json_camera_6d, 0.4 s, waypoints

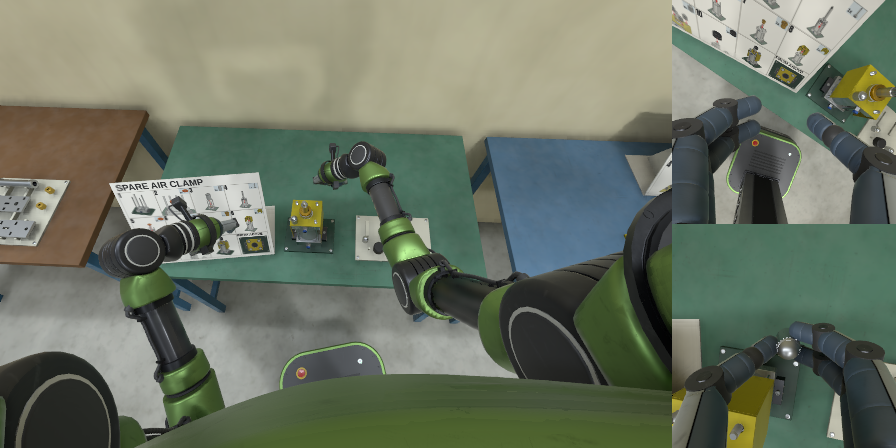R -22 -135 995, -14 9 99, 98 -12 15, 9, tips 0 -12 145, 12 13 146, -12 14 146. L -275 27 725, -6 6 100, 88 -47 8, 39, tips 0 29 146, 12 -27 146, -12 -28 146. Base. Camera 1001, 0 -45 -89
{"right": {"position": [-0.022, -0.135, 0.995], "rotation": [-0.134, -0.989, 0.066, 0.980, -0.123, 0.153], "gripper": 0.009, "thumb": [0.000, -0.012, 0.145], "index": [0.012, 0.013, 0.146], "middle": [-0.012, 0.014, 0.146]}, "left": {"position": [-0.275, 0.027, 0.725], "rotation": [-0.475, -0.880, 0.021, 0.878, -0.472, 0.077], "gripper": 0.039, "thumb": [0.000, 0.029, 0.146], "index": [0.012, -0.027, 0.146], "middle": [-0.012, -0.028, 0.146]}, "base": [0.000, 0.000, 0.000]}

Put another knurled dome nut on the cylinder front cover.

{"right": {"position": [-0.103, -0.102, 0.929], "rotation": [-0.363, -0.873, 0.326, 0.932, -0.332, 0.148], "gripper": 0.000, "thumb": [0.000, -0.003, 0.141], "index": [0.012, 0.005, 0.143], "middle": [-0.012, 0.006, 0.144]}, "left": {"position": [-0.275, 0.027, 0.725], "rotation": [-0.475, -0.880, 0.021, 0.878, -0.472, 0.076], "gripper": 0.040, "thumb": [0.000, 0.029, 0.146], "index": [0.012, -0.027, 0.146], "middle": [-0.012, -0.029, 0.147]}, "base": [0.000, 0.000, 0.000]}
